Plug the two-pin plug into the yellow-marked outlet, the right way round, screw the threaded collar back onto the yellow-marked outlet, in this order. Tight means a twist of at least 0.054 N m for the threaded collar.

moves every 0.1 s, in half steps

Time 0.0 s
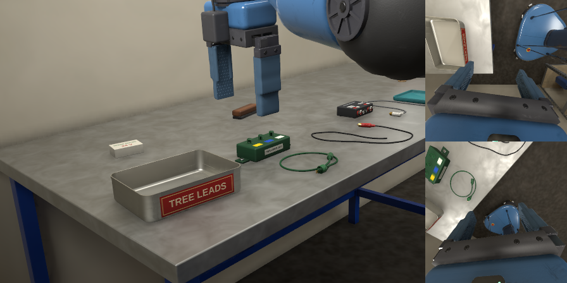C517 R583534472496600506599503510094e616500398 L509534406502600507550505413094e531502330

hold
B502500504
B508499513
B515497525
B522496537
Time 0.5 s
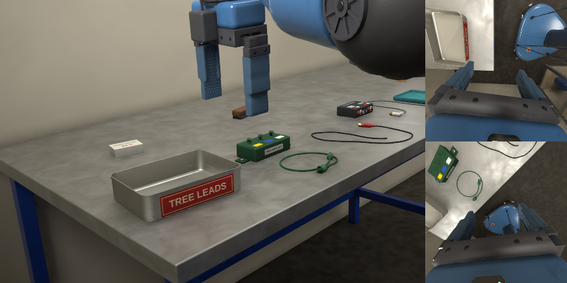C517 R574533474495600506599504515094e611500402 L503534405501600508554506416094e530502330

B527497546
B531497551
B532496554
B531496554
L502498496 B529496551
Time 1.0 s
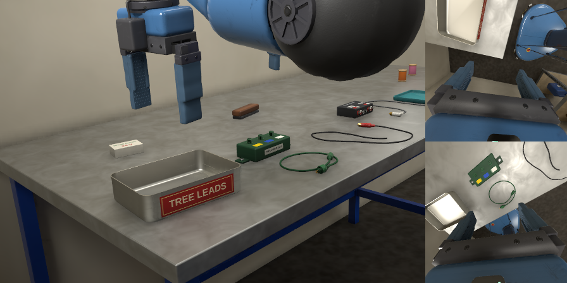C517 R536534484495600504594503534094e588500419 L480534401500600508570505429094e522502333

B525496544
B519497534
B513498523
B506499510
hold
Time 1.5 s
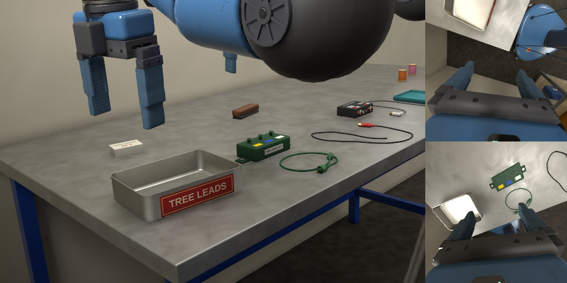C517 R518534485495600504590503543094e574499426 L470534398500600508576505435094e518502333

hold
hold
hold
hold
hold
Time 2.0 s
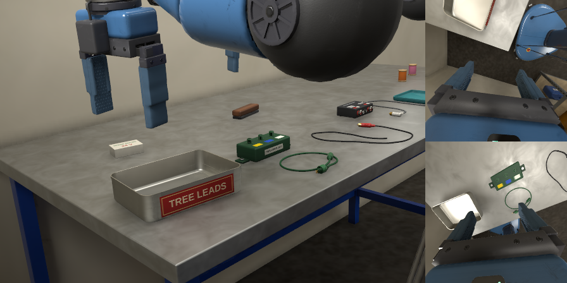C517 R519534485494600504590503543094e574499426 L471534397499600508576505435094e518502333

hold
hold
hold
R508500497496516500497
R513504495489536500491
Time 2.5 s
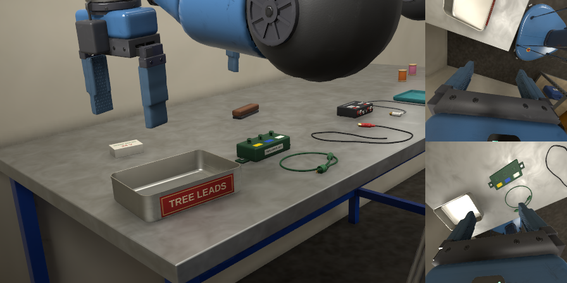C517 R520534484494600502594504534094e574499426 L471534397499600508576505435094e518502333

R518508492484556498500
R525510491479572498489
R530512491476582496500
R530516491476580496494
R518510494486550497500
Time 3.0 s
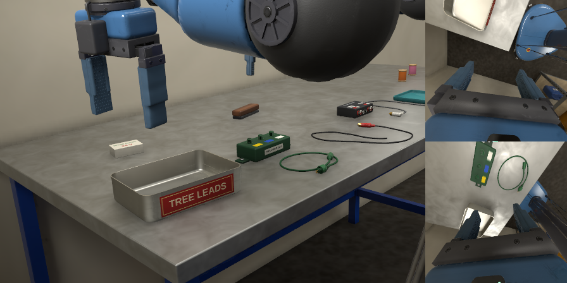C517 R527538482493599486595502468073e577500428 L471534397500600508576505435094e518502333

hold
R500500500
hold
hold
hold
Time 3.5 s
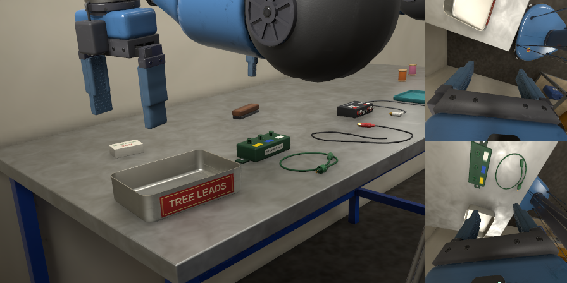C517 R527538482493599486594501466073e577500428 L471534397500600508576505435094e518502333

R504506502496514500500
R506512507493532501494
R511520511489550500500
R516528513486564497490
R518532514483574495500
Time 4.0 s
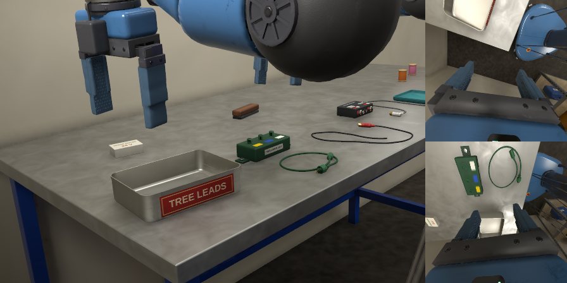C517 R530543484487597480571495430065e578500429 L471534397500600508576505435094e518502333

R519530512480576496487
R520528508478576495500
R522528505475574492497
R523528503473574491500
R523526503472574489496
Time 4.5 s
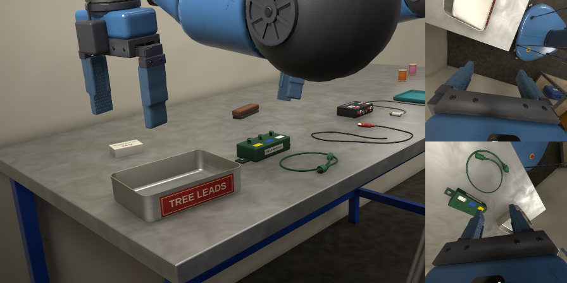C517 R536551486476593471507472404052e582500430 L471534397500600508576505435094e518502333

R523526501470572488500
R522526500470570488496
R523524497469570487500
R524522495465570486496
R523522492463568485500
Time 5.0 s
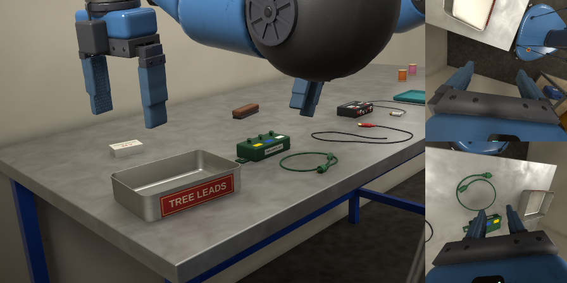C517 R542558486465586462444449435044e585500431 L471534397500600508576505435094e518502333

R521522491463568485496
R522522489461566484500
R522520489457564484495
R520518489455564484500
R519518486456562482495
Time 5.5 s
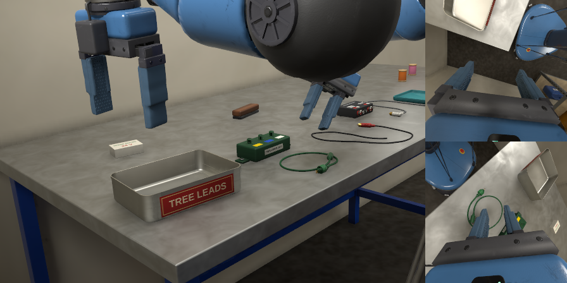C517 R548564483452576456415447503030e588500432 L471534397500600508576505435094e518502333

R518520482454560481500
R517518481451558482494
R515518478447556482500
R514520476445552482500
R512522470447546482500
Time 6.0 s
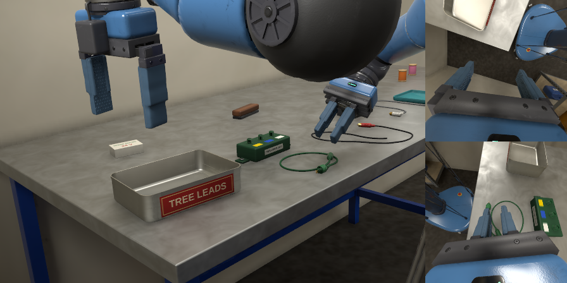C517 R552570477439562450427480565024e591499433 L471534397500600508576505435094e518502333

R507522466451538486500
R503518471467522491500
R500512478483508495500
R500506489
R500502496498500499500
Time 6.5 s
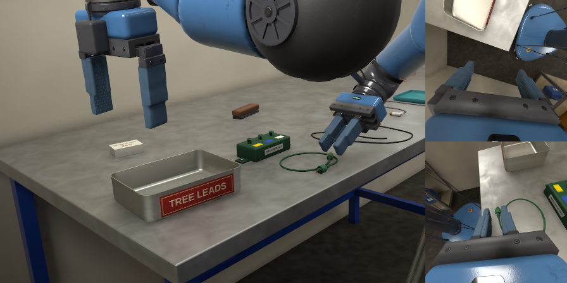C517 R552573471435554447437500578024e592499435 L471534397499600508576505435094e518502333

hold
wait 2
R496504498500498500495
R493512497
R490520494
R489524491502500501500
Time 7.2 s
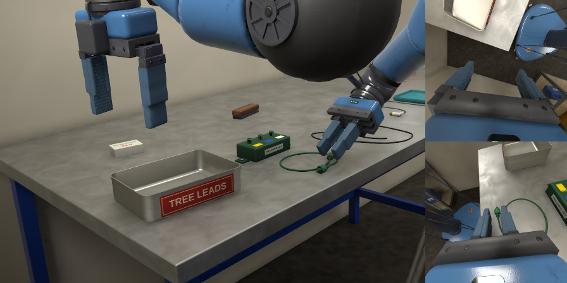C517 R551576470435554446436501577024e591498436 L471534397499600508576505435094e518502333

R490522492
R493520495500500500495
R495512496
R493506495
R493502495
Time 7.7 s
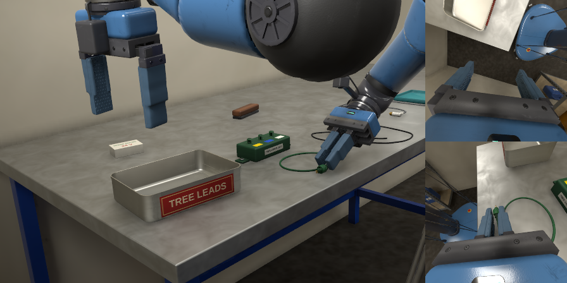C517 R549580469435554446436500577014e590498439 L471534397499600508576505435094e518502333

R495500496
R497500497500500500497
hold
hold
R500500500500500500497
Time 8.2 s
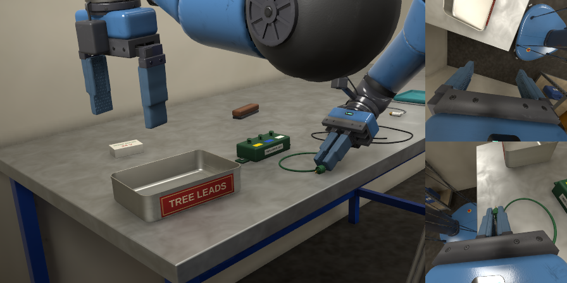C517 R548580468435554446436500577011e590498438 L471534397499600508576505435094e518502333

hold
R500500500500500500497
hold
hold
R501492503507500494500
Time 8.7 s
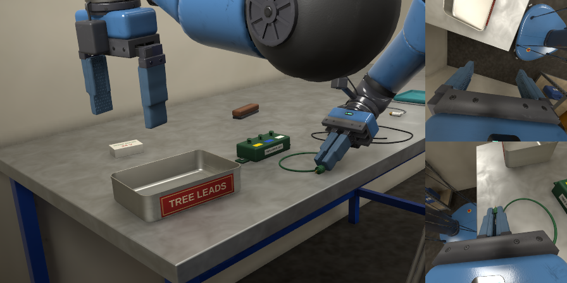C517 R548580468435554446436500577009e590498438 L471534397499600508576505435094e518502333

R500482504512500487500
R496472505517500481500
R491464507521500476500
R484460513524500473500
R477460519525500471500
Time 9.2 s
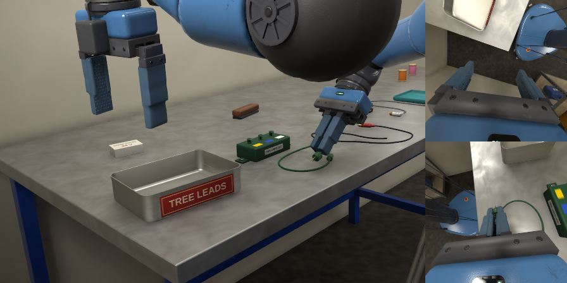C517 R546573470448574457436499577009e590502422 L471534397499600508576505435094e518502333

R473466523525502471500
R467468528526502474500
R464472529524500473500
R461474532524500473500
R458476533524500473500
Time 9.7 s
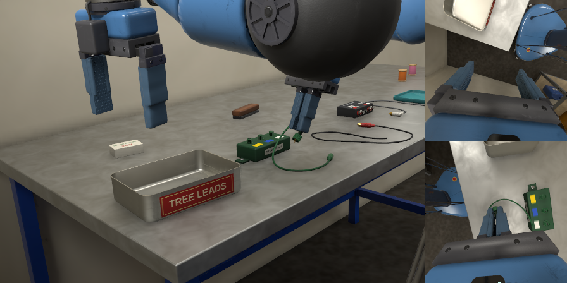C517 R538565477468591475436498577009e587502418 L471534397499600508576505435094e518502333

R457480532525500471500
R456484534527500472500
R457486532527500472500
R458490533525500471500
R459494531525500471500
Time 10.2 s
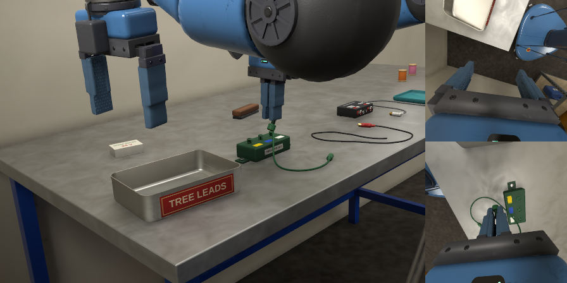C517 R526560486494600499435497576009e578500424 L471534397499600508576505435094e518502333

R462498530527500472500
R464502529526500474500
R470506526524500473500
R475508524525500471500
R479512519525500471500
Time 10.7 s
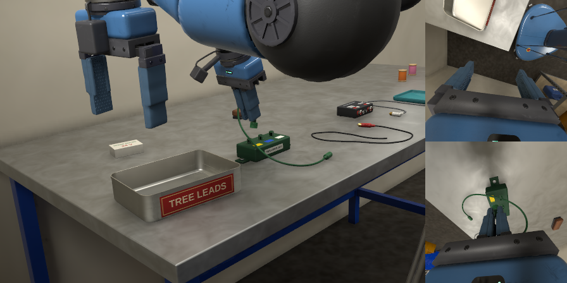C517 R516561494524594525435497576009e564496430 L471534397499600508576505435094e518502333

R485516515523500475500
R492520510516500483500
R496520505508500492500
R497510501503500497500
R500502500
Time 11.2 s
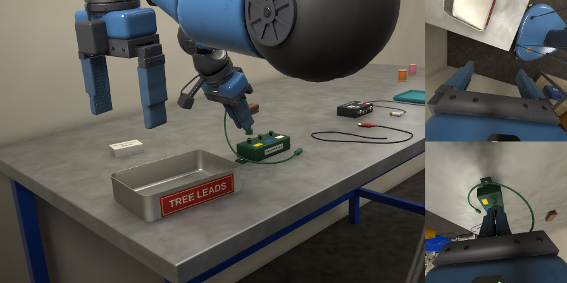C517 R514566497537586536435497576009e555491433 L471534397500600508576505435094e518502333

hold
hold
hold
R501504498
R501508498500498500500
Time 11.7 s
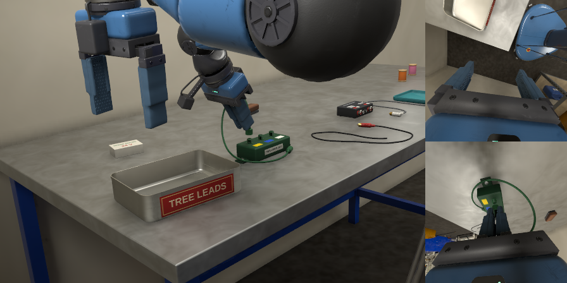C517 R514566497537586536434497575009e555491433 L471534397500600508576505435094e518502333

R501510498
R501510498
R500510500
R500512500
R500514500
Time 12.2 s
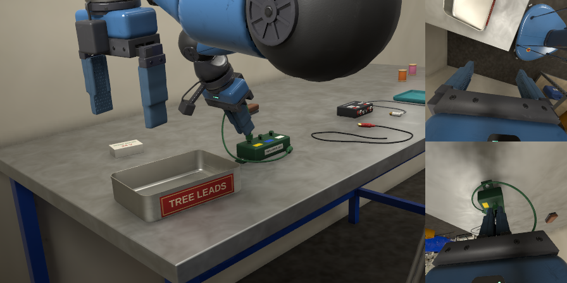C517 R514569497537585537434496575009e554491433 L471534397499600508576505435094e518502333

R500516500
R502518501498500499500
R502522501
R503522499
R502518501
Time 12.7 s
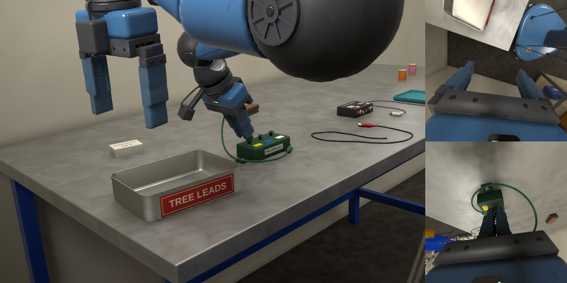C517 R514571497538585537434497575009e552489434 L471534397499600508576506435094e518502333

hold
hold
hold
R503510499
R503506499
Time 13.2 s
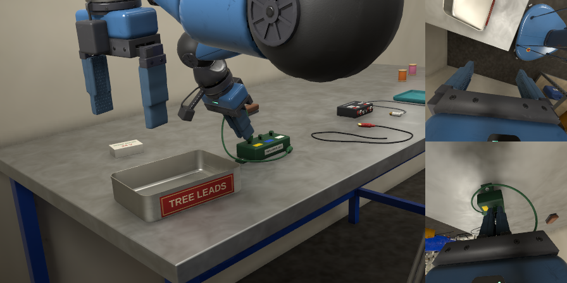C517 R514571497538585537434497575009e552489434 L471534397499600508576505435094e518502333

R503502499
R502498501
hold
hold
R501496498500500500517
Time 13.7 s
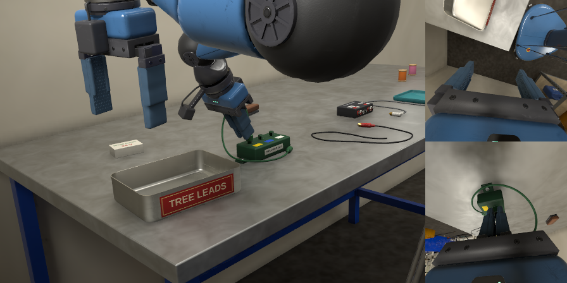C517 R514571497537586536434497575009e553490434 L471534397500600508576505435094e518502333

hold
hold
hold
R501500498
hold
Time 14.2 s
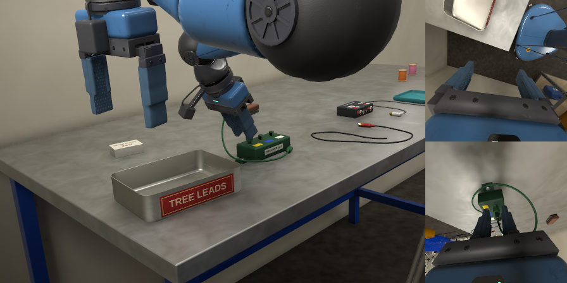C517 R514571496537585536434497575026e553490434 L471534397499600508576505435094e518502333

hold
R501500503497498503500
R503502503492494508500
R505504504485490511500
R505504504481488516500
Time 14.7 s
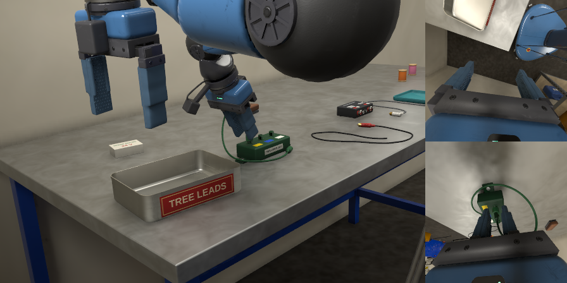C517 R514571497532589532431499572026e556492434 L471534397500600508576505435094e518502333

R507506505477488519500
R507506505475486518500
R505506504475486518500
R504506502476486521500
R502508501477486519500
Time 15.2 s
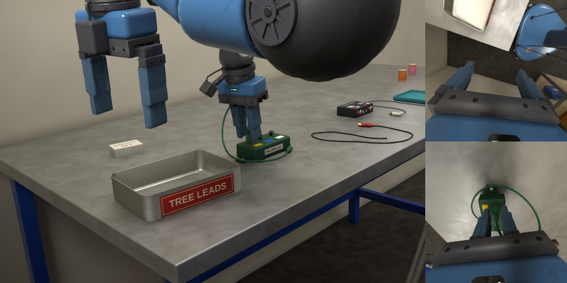C517 R516573498510599512421500562026e563494436 L471534397500600508576505435094e518502333

R502510501478488517500
R500510500484490513500
R499508497488486508497
R499506497492452503500
R500502500497414501500
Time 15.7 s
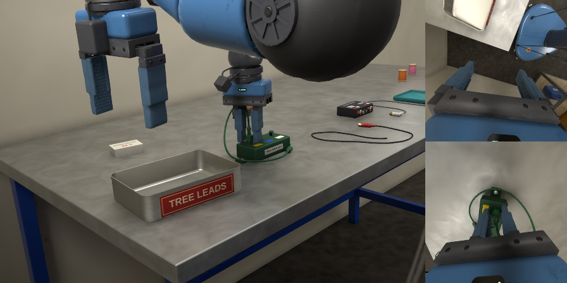C517 R515575498501600500406501535026e564493440 L471534397499600508576505435094e518502333

R500498500500398500500
R501498498500396500500
R501500498500394500500
R500500500500394500500
R500500500500394500500
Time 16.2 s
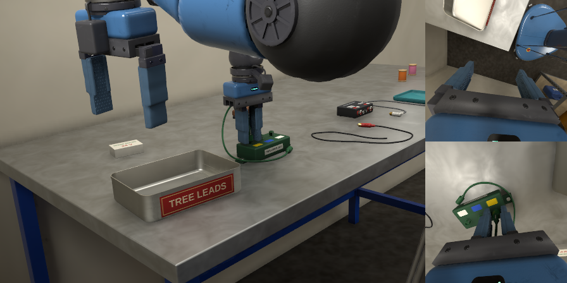C517 R515575498500600500420500440023e565493439 L471534397499600508576505435094e518502333

R500500500500394500500
R500500500500394500500
R500498500500396500500
R500498500500394500500
R500500500500394500500
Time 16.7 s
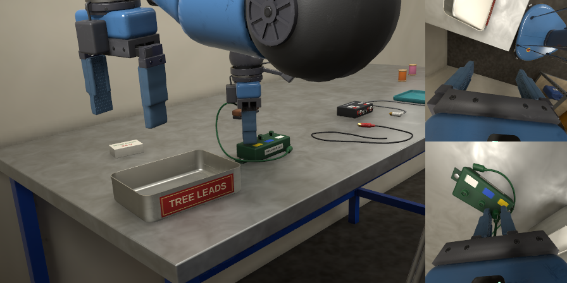C517 R515575498499600500507500400023e565493439 L471534397499600508576505435094e518502333

R500500500500394500500
R500498500500394500500
R501498498500396500500
R500500500500396500500
R500500500500394500500
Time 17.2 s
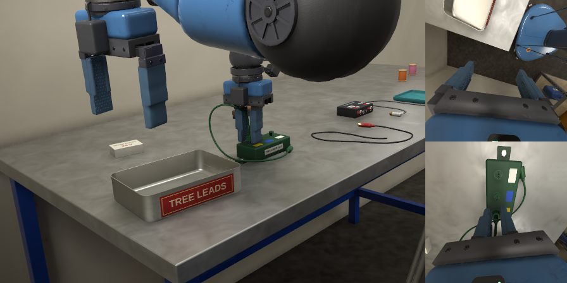C517 R515575498499600499583500444023e565493440 L471534397499600508576505435094e518502333

R500498500500400500500
R501500498500438500500
hold
hold
hold
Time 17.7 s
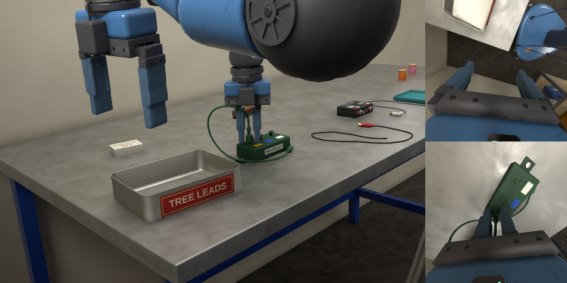C517 R515575498500600499599500488023e565493440 L471534397500600508576505435094e518502333

R500498500502500501495
hold
hold
hold
R500500500500500500495
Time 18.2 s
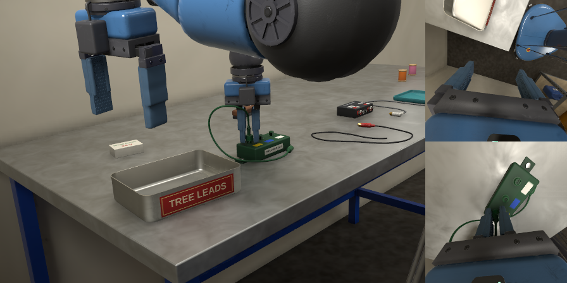C517 R515575498499600500599501488016e565493440 L471534397499600508576505435094e518502333

hold
R502500501500500500495
R500500500500530500500
R500500500500574500500
R500500500500600500500
